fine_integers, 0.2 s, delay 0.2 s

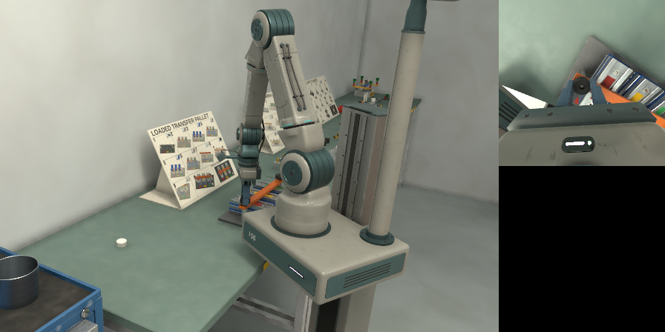R 51 -300 92, 1 0 -100, -43 -90 0, 31. Base. Camera 806 856 691, -52 -79 -33, -84 53 7
5147,-29959,9173,-30634,6847,-76,3067,0,0,0

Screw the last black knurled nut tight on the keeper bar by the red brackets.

5153,-29812,9256,-24406,19612,-26,2086,3,-5,0
